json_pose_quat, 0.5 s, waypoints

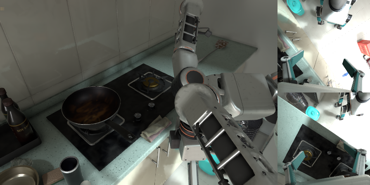R 400 -560 245, -2 0 -100, 0 100 0, 144. L 495 -54 196, -2 0 -100, 0 100 0, 144. Camera 637 269 743, -3 -79 -62, -100 3 0
{"right": {"position": [0.400, -0.560, 0.245], "rotation": [0.009, 0.000, -1.000, 0.000], "gripper": 0.144}, "left": {"position": [0.495, -0.054, 0.196], "rotation": [0.009, 0.002, -1.000, 0.000], "gripper": 0.144}}

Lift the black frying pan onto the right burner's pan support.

{"right": {"position": [0.396, -0.560, 0.222], "rotation": [0.000, 0.000, -1.000, 0.001]}, "left": {"position": [0.492, -0.054, 0.174], "rotation": [0.000, 0.002, -1.000, 0.001]}}
